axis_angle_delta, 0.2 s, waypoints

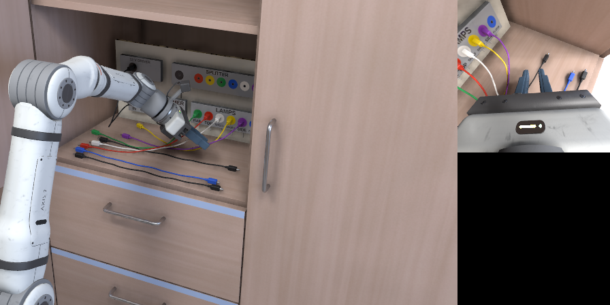R 654 -119 70, 41 -62 -67, -84 -54 -1, 20. Base. Camera -530 -619 655, 85 31 -43, 36 -93 5

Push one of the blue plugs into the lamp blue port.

position: -2.4 -1.1 -0.7; rotation: 0.03 0.04 -1.00 10.0
base: 0.0 0.0 0.0
